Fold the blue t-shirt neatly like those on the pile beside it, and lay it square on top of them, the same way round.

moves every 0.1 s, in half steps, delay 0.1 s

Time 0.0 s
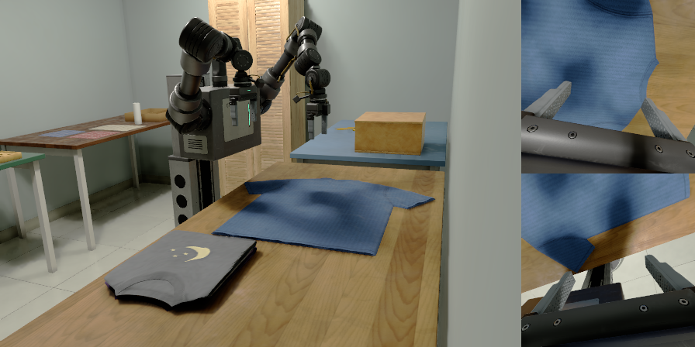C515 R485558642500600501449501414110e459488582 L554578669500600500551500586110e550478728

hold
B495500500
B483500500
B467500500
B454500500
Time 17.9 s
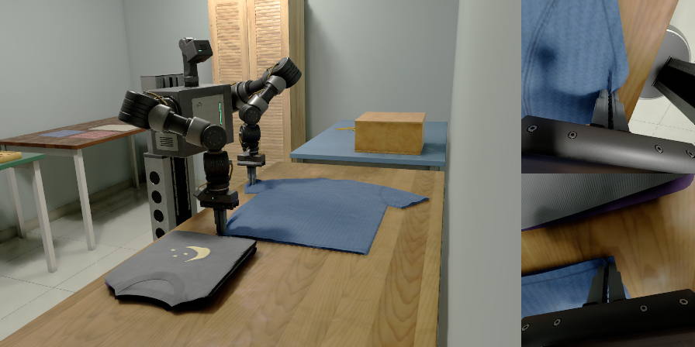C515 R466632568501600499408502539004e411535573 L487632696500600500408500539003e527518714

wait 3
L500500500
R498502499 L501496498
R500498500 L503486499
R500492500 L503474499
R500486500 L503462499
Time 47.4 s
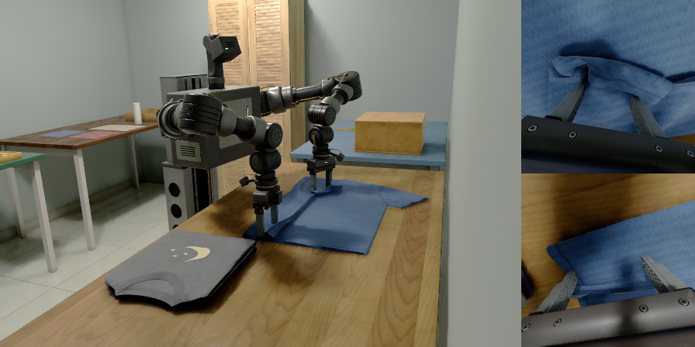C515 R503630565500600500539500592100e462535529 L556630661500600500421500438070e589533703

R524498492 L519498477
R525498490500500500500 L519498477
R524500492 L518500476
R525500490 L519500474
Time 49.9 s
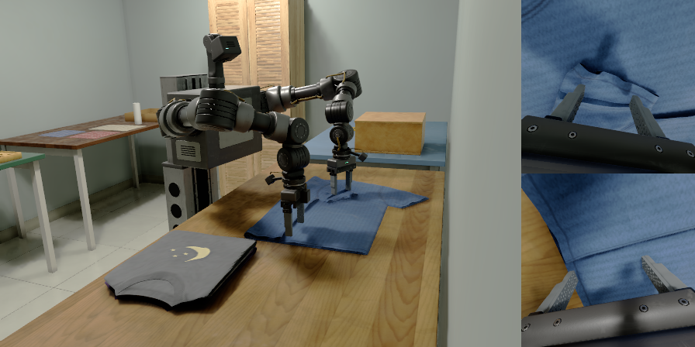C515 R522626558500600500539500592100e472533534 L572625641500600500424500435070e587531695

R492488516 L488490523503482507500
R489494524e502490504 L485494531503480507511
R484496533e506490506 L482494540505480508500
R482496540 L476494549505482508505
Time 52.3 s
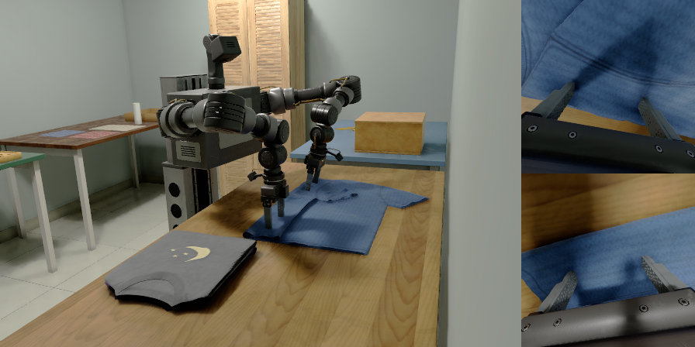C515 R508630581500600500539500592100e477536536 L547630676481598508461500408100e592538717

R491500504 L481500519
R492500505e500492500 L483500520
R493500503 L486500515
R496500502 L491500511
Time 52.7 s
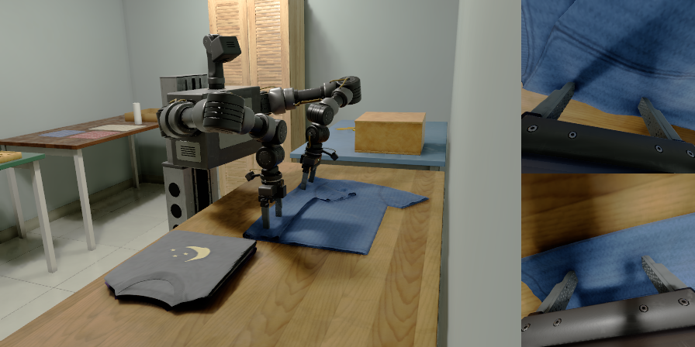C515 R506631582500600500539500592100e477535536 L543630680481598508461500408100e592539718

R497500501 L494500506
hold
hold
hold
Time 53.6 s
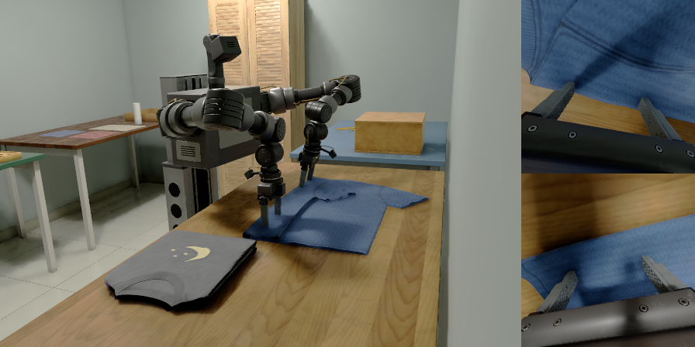C515 R506628582500600500539500592100e476533536 L542627681481598508461500408100e592536719

R504462498500500500495 L516458494500500496495
R513466491499500497500 L530462486498500492500
R521472482498500496489 L546466479495500490489
R534474472499500494500 L565470472494500487500
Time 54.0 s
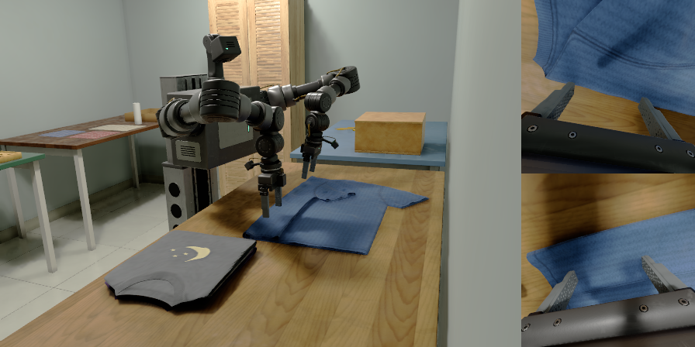C515 R507621581501600500539500592098e474527537 L546618680484598507461500408095e590527721

R543476466499500494494 L576476465494500484495e493472507
R553478458497500493500 L585478459494500484500e486460496
R556480453496500495495 L593480455495500485494e488464493
R562484447496500495500 L599482452495500485500e494478491
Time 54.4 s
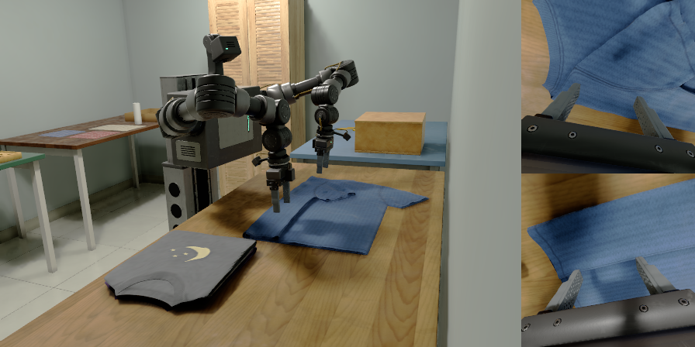C515 R515616574505600498539500592083e472525536 L561612673494600503461500408084e589521723

R565486446497500493494 L601488453494500484494e497492486
R568488446497500493500 L601492453494500484500e499498483
R565490446497500493494 L595494454494500484494e499502478
R562494447497500493500 L589496457494500487500e501504477
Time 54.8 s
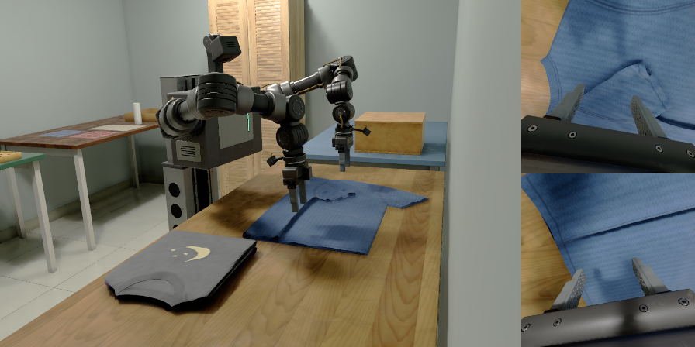C515 R529612563509600496539500592072e473524537 L582609663504600498461500408072e588518720

R558496449497500493494 L585500459494500487494
R555500454497500493500 L582504460494500487500
R552502455497500493494 L580504460494500487494
R551502457495500492500 L580506460494500487500
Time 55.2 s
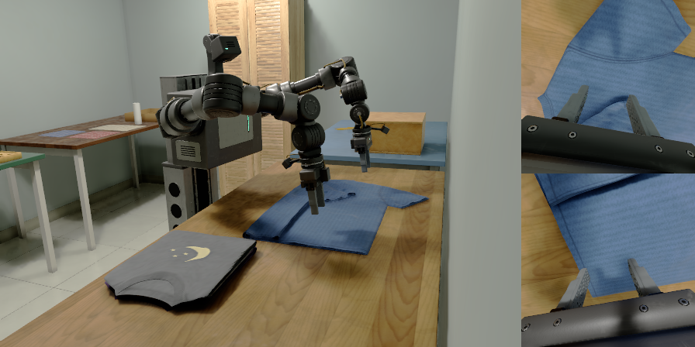C515 R541612552513599495539500592060e477525539 L600609653513599494461500408060e588519714

R551504457496500491494 L580508460494500487494
R551506457498500492500 L581512461496500488500
R550508454497500493494 L581514459496500488494
R552510455497500493500e529510518 L581516459494500487500e496522455
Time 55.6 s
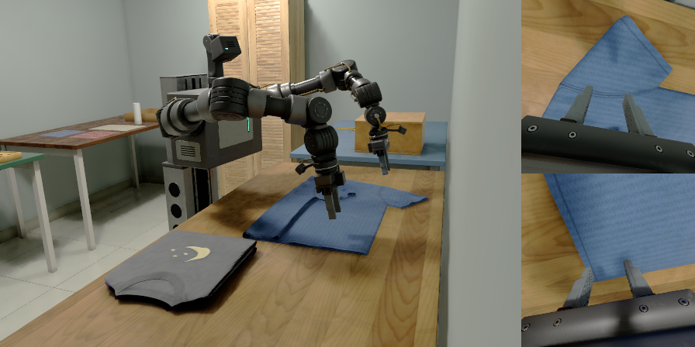C515 R552613543518598493539500592048e481528541 L617610645522597491461500408048e588523707

R549514456497500493494 L580520460494500487494e496524455
R547512459495500492500 L573520463496500488500
R541512465497500493500 L564520467496500491500
R533512471499500494500 L553516472496500491500
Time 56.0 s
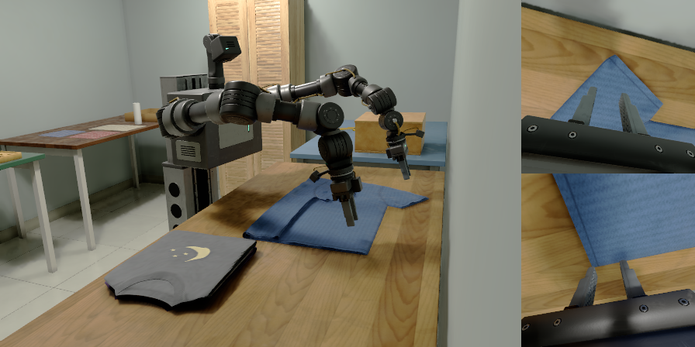C515 R562615533522597491538500592036e488531545 L634614637530595488461500408036e587528697

R525510476498500496500 L540514478495500492500
R517506485 L526512486
R510504492499500497497 L514508492499500497497
R505500496 L507504497499500497497
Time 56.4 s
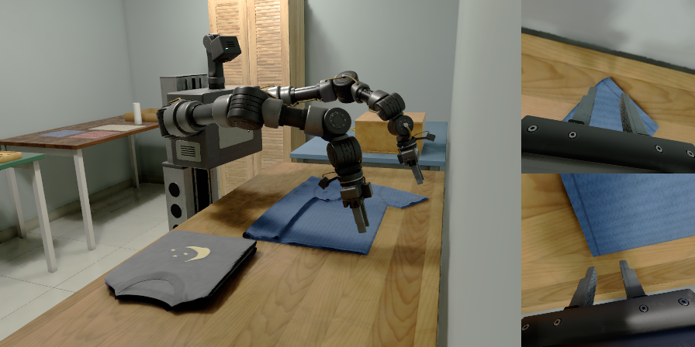C515 R568617528524596490538500592036e492535548 L643616632534593486461500408036e586534691

hold
hold
hold
L500500500
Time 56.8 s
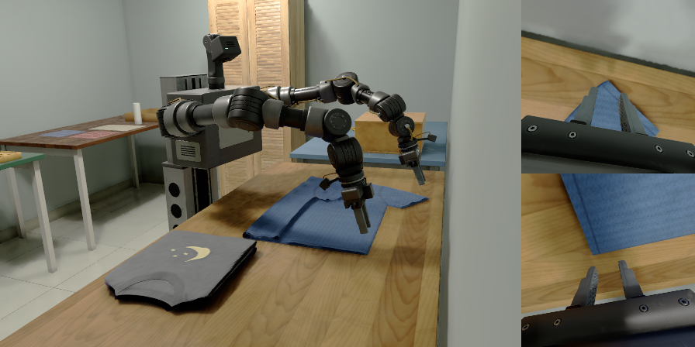C515 R568618527525596490538500592033e492535548 L644617632535593486461500408033e586534690

hold
hold
hold
R500508500 L498508499
R503518499 L499518497
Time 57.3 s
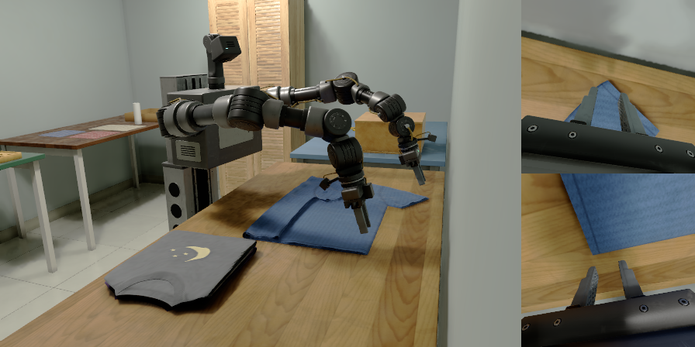C515 R568617527525596490538500592033e492535548 L644617632535593486461500408033e586534690

R504530498 L502528494
R507534497 L502534494
R507538497 L500538493
R507534497498502499500 L500534493
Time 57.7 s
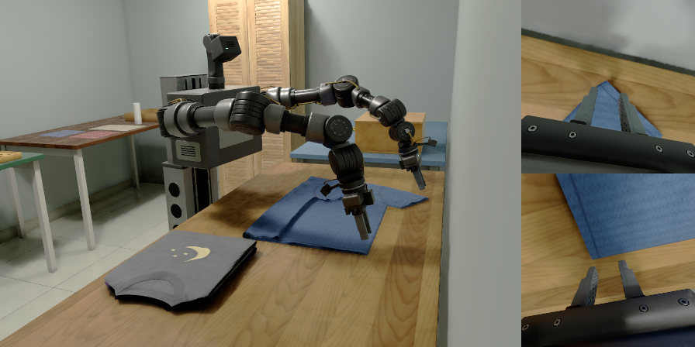C515 R569623527525596490538500592033e493539549 L644622631535593486462500408033e586538689

R504530498 L500530493
R504522498 L500522496
R501514498 L498512499
L500504500
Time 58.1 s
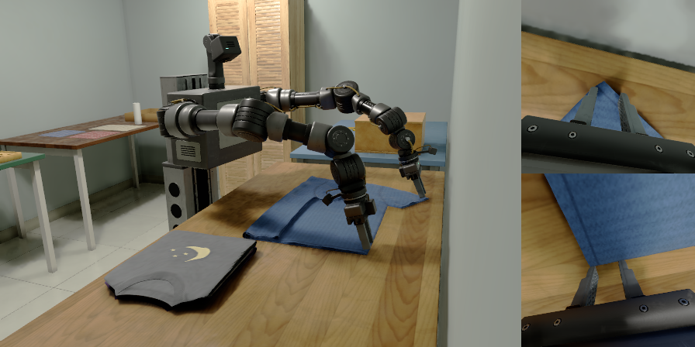C515 R570629526525596489539500592033e495543550 L644629629535593486461500408033e585543686

L500500500499500502500
hold
hold
hold
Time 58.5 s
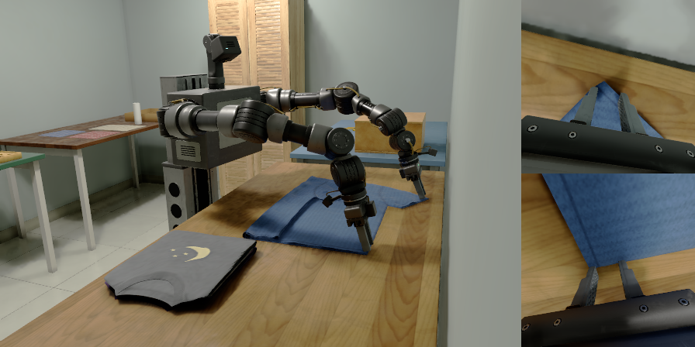C515 R570630526525596489539500592033e495544550 L644629629534593485461499408033e585544686

R500502500 L500500500
R502504501 L502502501
R502506501 L503506499
R503506499 L501506498
R501506498 L501506498
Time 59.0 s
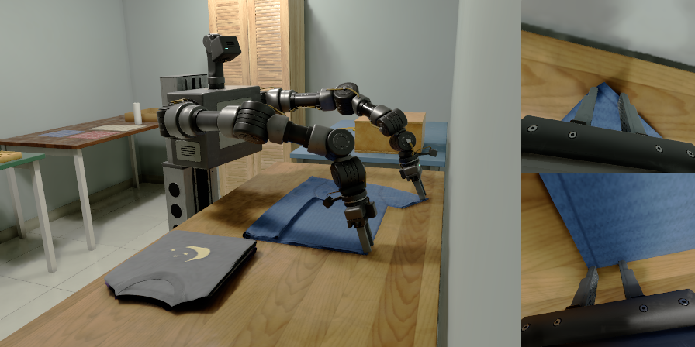C515 R570631526525596489539500592033e496545551 L644630629534593485461499408033e585544686

R501506498 L501504498
R500506500 L503504499
R502508501 L503506499
hold
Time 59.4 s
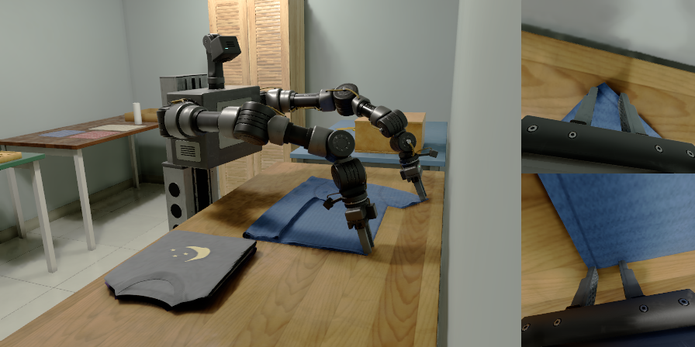C515 R571632526526596489539500592033e496545551 L645631629534593485461499408033e585545685

R502508501500500500496 L500506500500500500496
hold
R503508502502500501492 L501508498502500501492
R502508504
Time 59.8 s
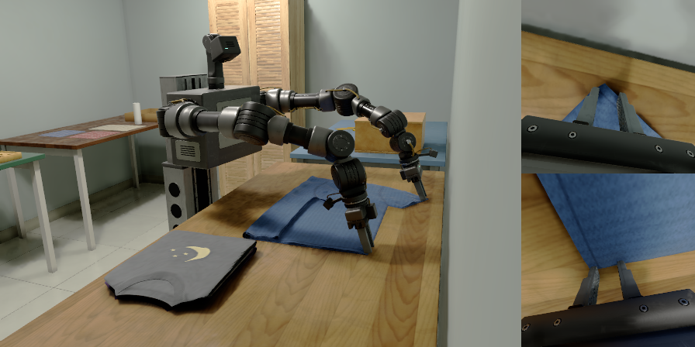C515 R571632526526596489539500592025e496546551 L645631629534593485461499408025e585545685

R502508504499500502496 L502508501500500500496
R502510504 L502508501500500500500
R504510505500500500496 L502508501500500500496
R503508507
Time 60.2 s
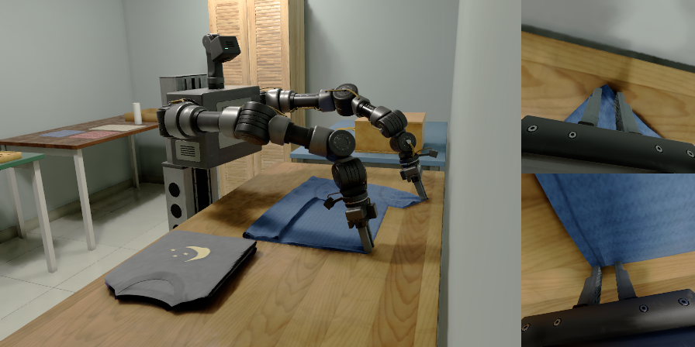C515 R571632527525596488539501592018e497546552 L645631629534593485461499408017e585545685

R501508506502500501496 L502508501502500501496
R504510505
R504510505502500501493 L502510501502500501493
R505508508500498500493 L502510501500500500493
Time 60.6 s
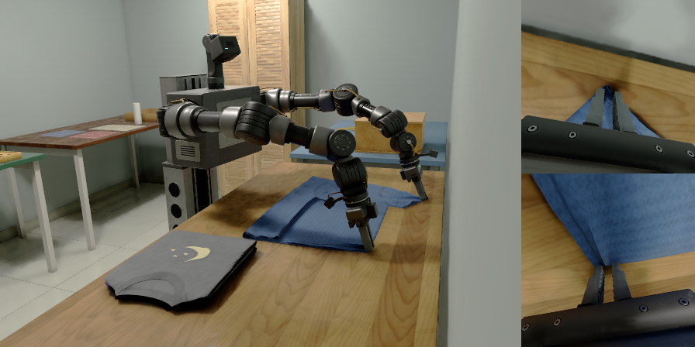C515 R572632528525596489539501592007e497546552 L645631629534593485461500408007e585545685

R503508507500500500495 L502508501500500500495
R503510507
R502510504502500501500 L502510501
hold
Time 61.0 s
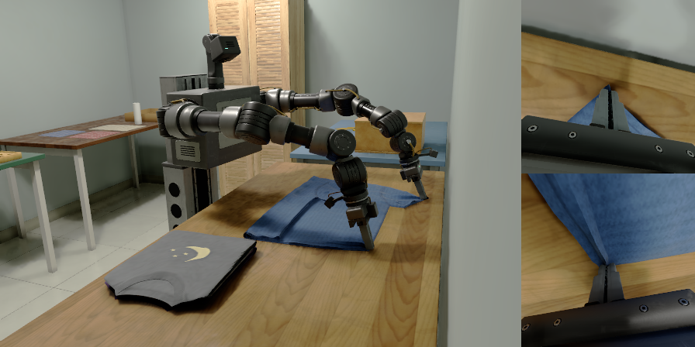C515 R572632528526596488539501592001e497546552 L645631629534593485461499408003e585545685

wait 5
R501508503 L499506502502498501500
R500506504 L496504502503498502500
R498504503 L492496505
R493498503 L486488508
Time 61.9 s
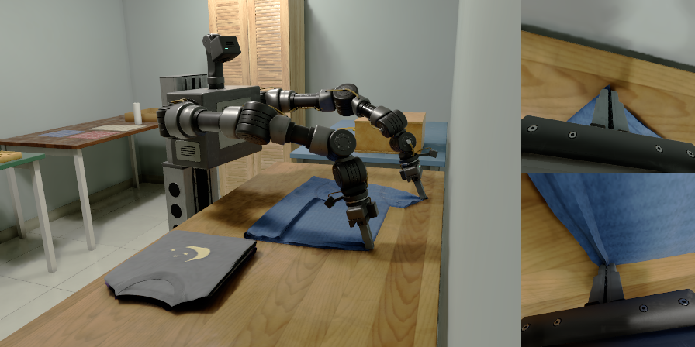C515 R572632529526596489539501592001e497545552 L644631629534593486462500408003e585545685

R490494505501500498500 L480478509
R487488506 L475470510
R485482505499500497500 L468464513502500501500
R482480505498500496500 L464458515
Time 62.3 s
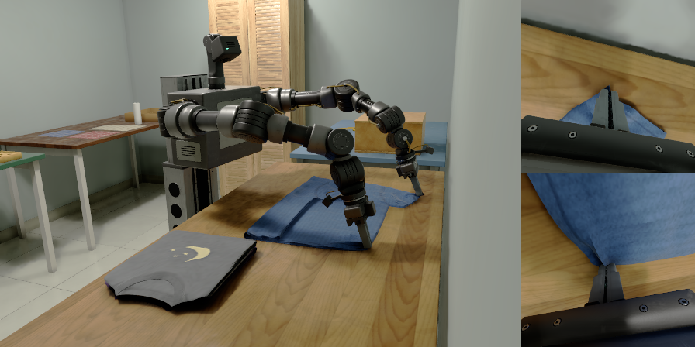C515 R570630530526596489539500592001e495544549 L641627631534593486462500408003e586540689

R481478507 L460454518501500503500
R480476509499500497500 L455450519
R480474509498500496500 L452446519501500503500
R479476508498500496500 L454446521502500504500
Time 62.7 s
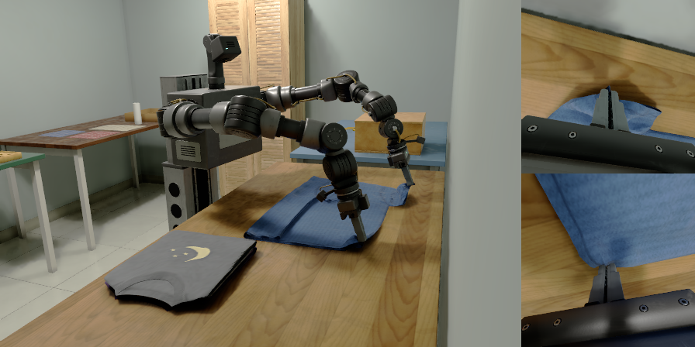C515 R567626531528595488539500592001e489539545 L632618634533593487461501408003e587531697

R479474508500500496500 L453446518
R479476508500500496500 L453448518
R479476508498500496500 L452448519501500503500
R480476509498500496500 L454450521
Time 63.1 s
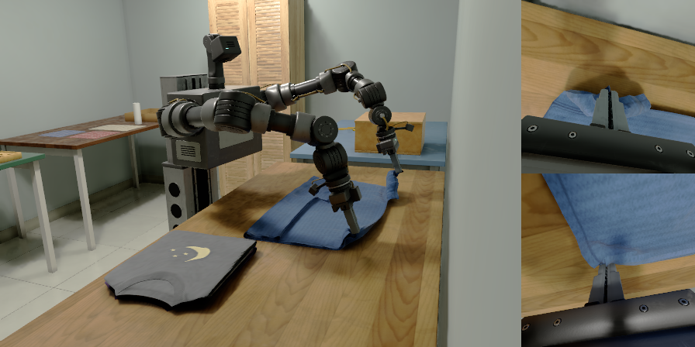C515 R562621533531594487539500592001e482535540 L623606638532594487461501408003e587523703

R480476509498500496500 L454448521502500504500e488456523
R479478508499500497500 L454450521e485456519
R479476508499500497500 L453452518
R479478508498500496500 L453456518501500503500e484458521
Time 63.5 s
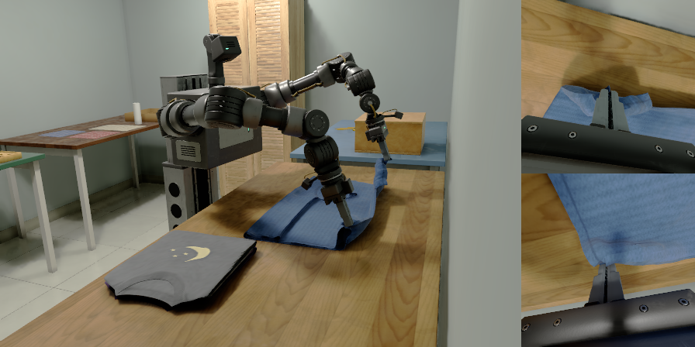C515 R558616535534593486539500592001e477532537 L613595643530595488461501408003e585514709

R480482509498500496500 L454464521e479454518
R479488508498500496500 L454476521501498503500e484464518
R479498508499500497500 L454496521502498504500e493484515
R480504509500500496500 L453512518e500496512
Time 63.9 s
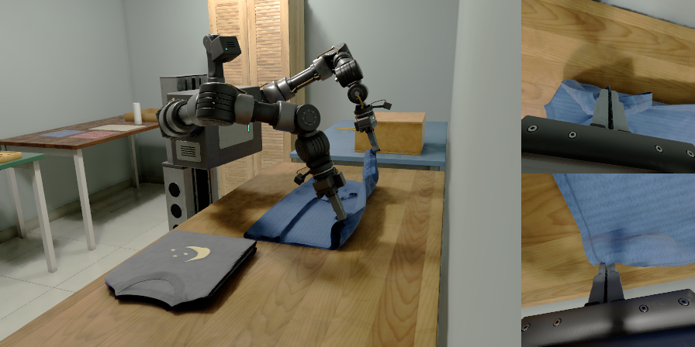C515 R554612536537592484539500592001e472530535 L603588647529595489462501408003e581506713

R481512507498500496500 L455528519501500503500e504506509
R479516508498500496500 L452536519501500503500
R479518508498500496500 L454540521
R480518509 L452544519501500503500
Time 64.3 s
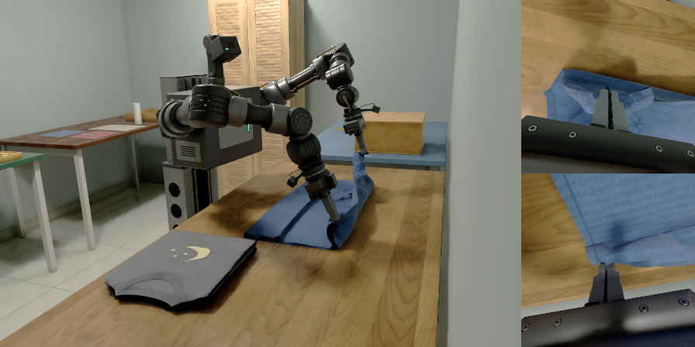C515 R549614538539590483539500592001e467531532 L594593651528596489462501408003e582506715

R479520508499500497500 L452546519
R479520508499500494500 L454548521502500504500
R479520508 L454548521
R479520508498500496500 L452548519501500503500
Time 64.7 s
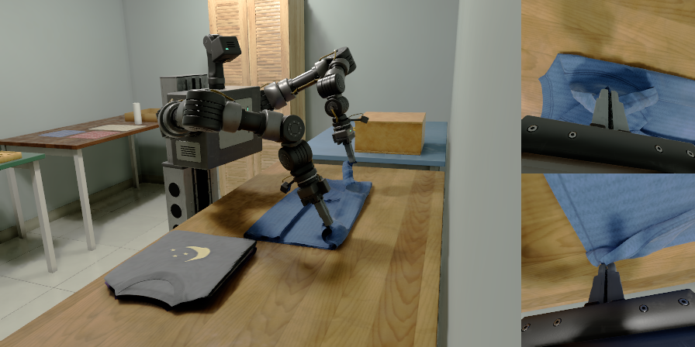C515 R545618540542589482539500592001e464534530 L584602655526596490462501408003e584510714

R480520509498498496500 L452548519501500503500
R480520509499498494500 L451548521e508520479
R479520508 L454548521501500503500e506522475
R479522508498500496500 L455546519501500503500e505526473
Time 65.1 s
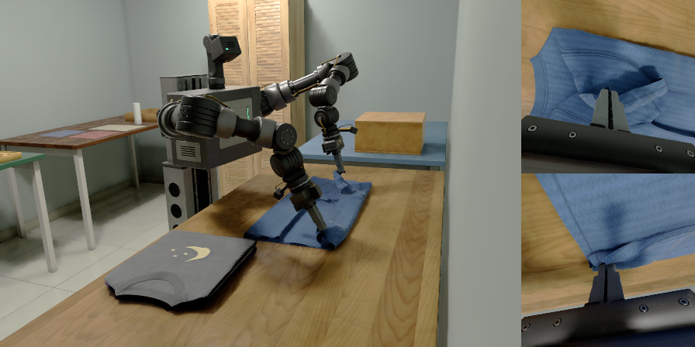C515 R541622542545587481538500592001e460537528 L574612660525596491462501408003e585516710

R481520507 L458544518501500503500
R483516508499500497500 L460540518
R486514508499500497500 L467534515501500503500
R487512506499500497500 L471528512
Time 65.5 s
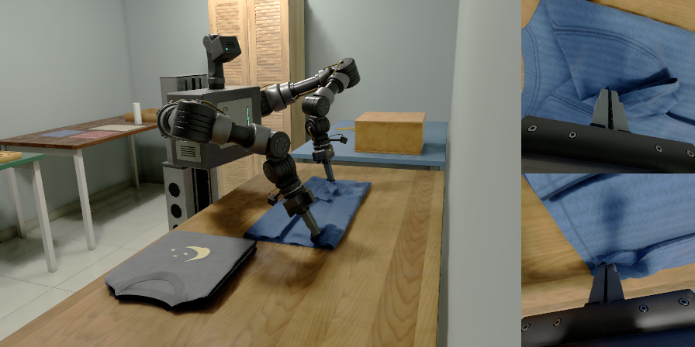C515 R537626543547586481538500592001e457540526 L565622663523597491462500408003e586521704

R489510502499500497500 L477524509
R492508502 L483520508
Re500498500 L488512504
R498502503 L492506505502500501500
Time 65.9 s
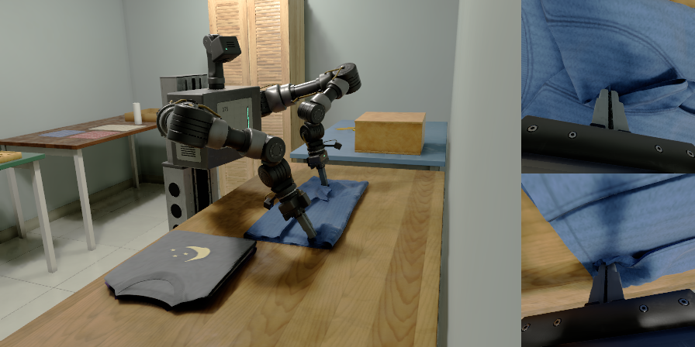C515 R534628544548585480538500592001e455542526 L560627665522597491462500408003e587526699

L496504502
hold
hold
hold
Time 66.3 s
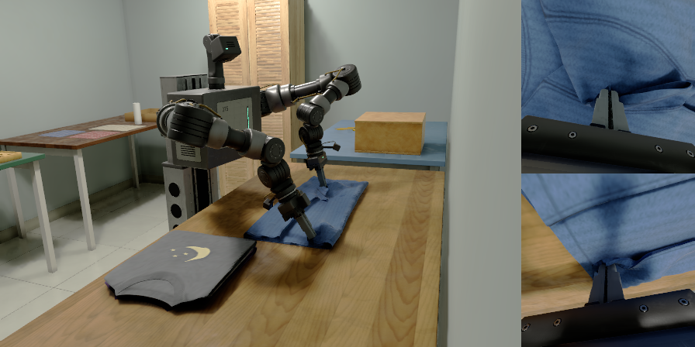C515 R534629544548585480538500592001e456541526 L559628666522597492462501408003e587527698

hold
R500500500
R498500499 L499498502
L495494504501500503500
R496498500498502499500 L490492505501500506500
R494498501 L486492508502502508500
R493498503 L483492508502502511500
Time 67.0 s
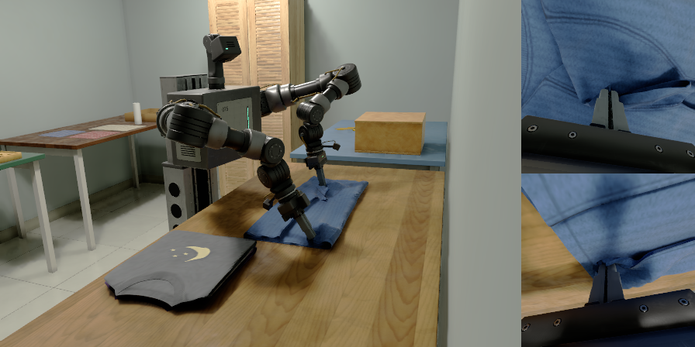C515 R534629544548585480539500592001e455541526 L558627666520598492462500408003e587526699

R492498502 L483496508504500512500
R492498502 L484500506504500512500
R493498500 L484502506504500512500
R496498500 L487504506504500509500
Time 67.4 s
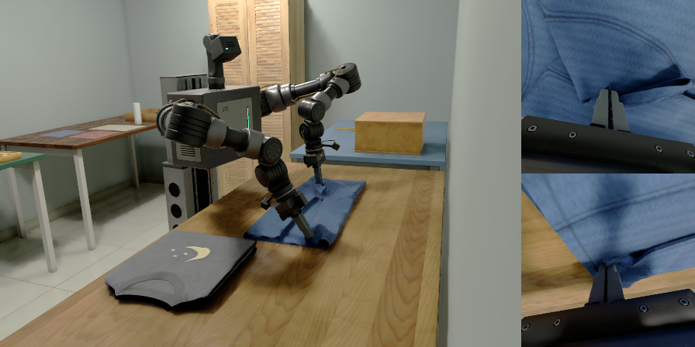C515 R532628544548585479539500592001e454541525 L555626668512599495461500408003e587526703

R496498500499500497500 L488506504503500507500
L492504502502500504500
R497500501500500500500
hold
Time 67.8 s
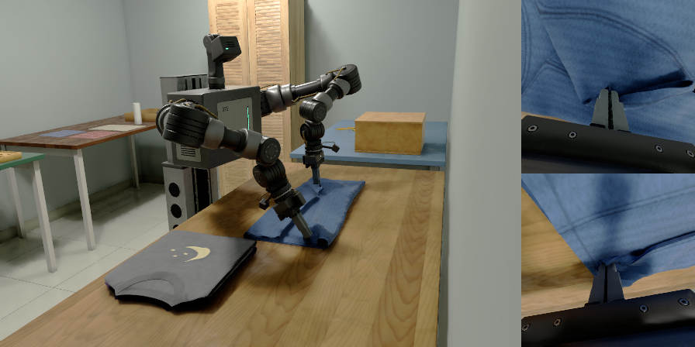C515 R531628544549584479539500592001e453541525 L553627669507600497461500408003e588527704

hold
hold
R500500500
hold
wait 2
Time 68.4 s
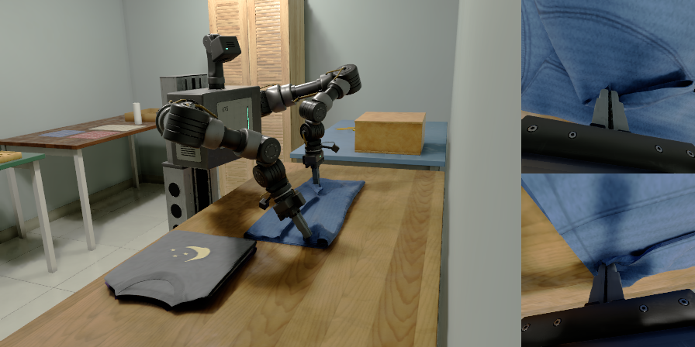C515 R531628544549585479539500592001e453541525 L552627669507600497461500408003e588527704

L503500499
L507500500499500497500
L511500498497500493500
L515500495495500490500
L516500494495500490500
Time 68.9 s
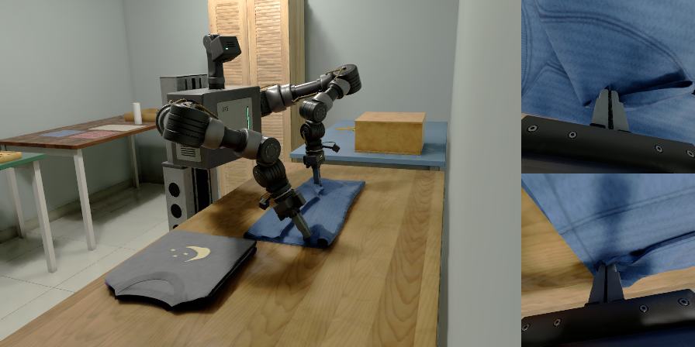C515 R531628545549585479539500592001e453541525 L554627669509600496461500408003e588527704

L518500495496500488500e495492485
L518500495496498488500
L516500494495498490500
L514502492495500490500
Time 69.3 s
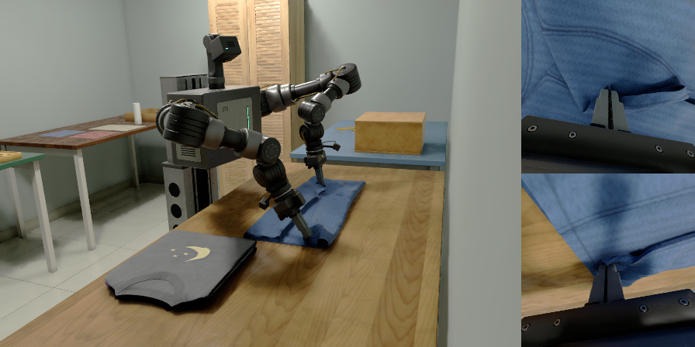C515 R531628545549585479539500592001e453541525 L557627667517598493461500408003e587526701

L515502495496500491500
L512500496498500492500
L508500498497500493500
L504500498
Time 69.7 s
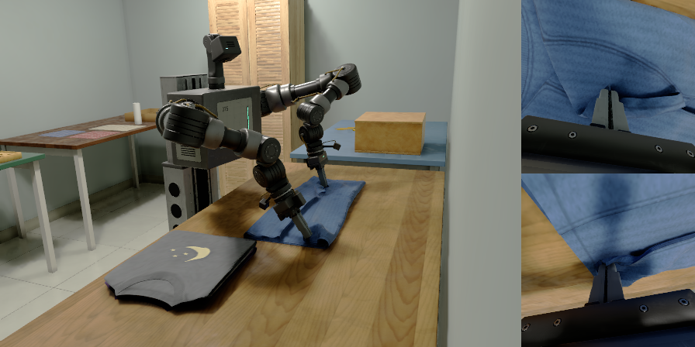C515 R531628545549585479539500592001e453541525 L560627666524597490462500408003e587526699

hold
L500500500
hold
hold
hold
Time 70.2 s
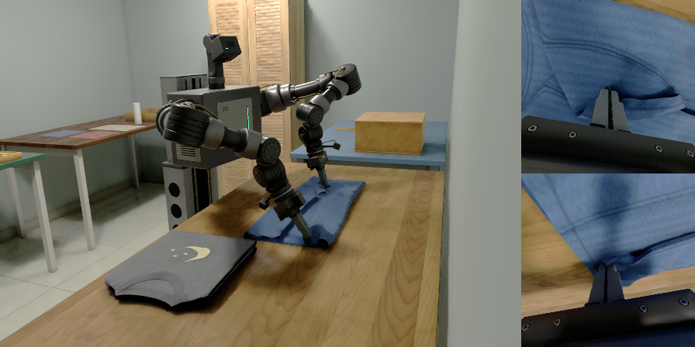C515 R531628545549585479539500592001e453541525 L561627666525596489462500408003e586526698

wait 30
L494498501501500503500
L489496502504500505500
L485496505505500508500
L481496504505500510500
L480498506504500512500
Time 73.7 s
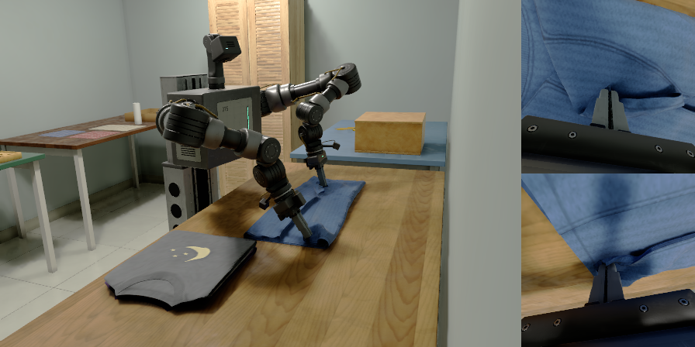C515 R531628545549585479539500592001e453541525 L559627666522597491462500408003e586526698

L481500507504500512500
L481502507506500513500
L482502505506500513500
L488504504504500509500
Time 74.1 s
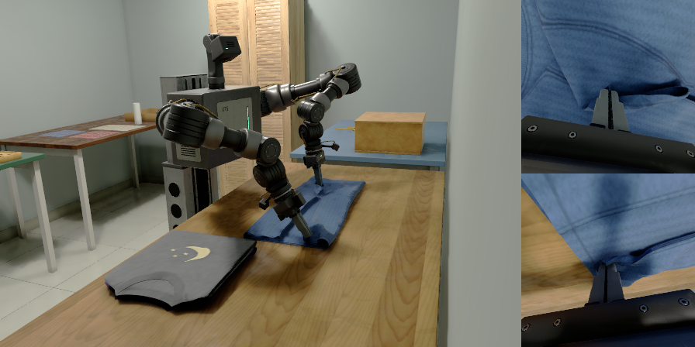C515 R531628545549585479539500592001e453541525 L555627668514599495461500408003e587526701

L491504504502500508500
hold
hold
hold
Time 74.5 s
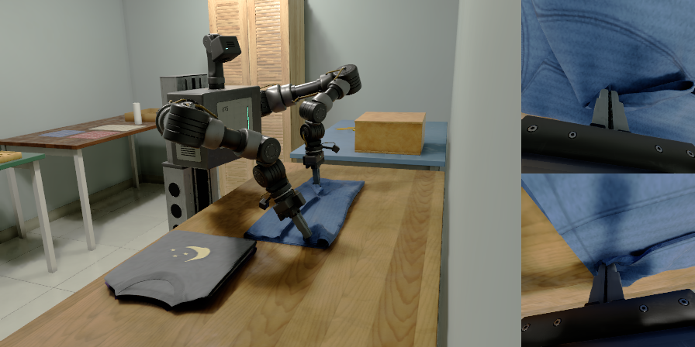C515 R531628545549585479539500592001e453541525 L553627668508600497461500408003e588527703

hold
hold
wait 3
R496500491500500500531 L500500500500500500529
R492498483 L500498500
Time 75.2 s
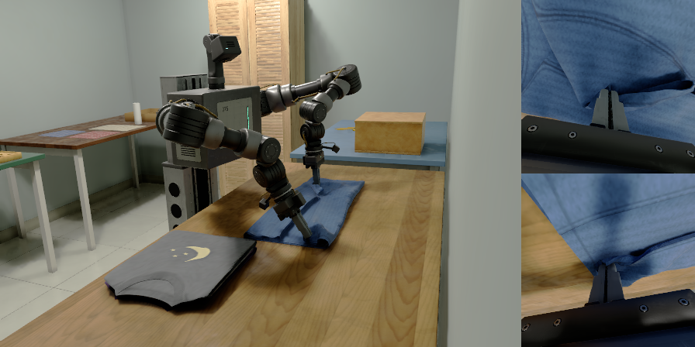C515 R531628545549585479539500592001e453541525 L553627668508600497461500408003e588527703

R489492488502500501500 L499492502
R487484499502500504500 L497486501502500501500
R484472506504500509500 L497476501
R480464509504500512500 L498466499502500504500
